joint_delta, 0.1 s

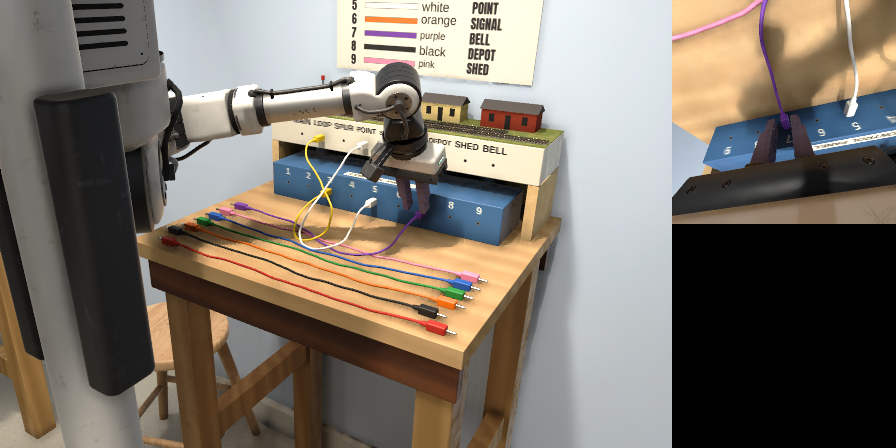R joints -48 84 83 111 -65 -88 -62, 795 -56 61, 41 1 -91, -2 100 0, 20. Torso joints 626. Base. Camera -59 -447 407, 77 50 -38, 55 -84 1

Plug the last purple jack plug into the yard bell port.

R479509466552470444427500 B500500500
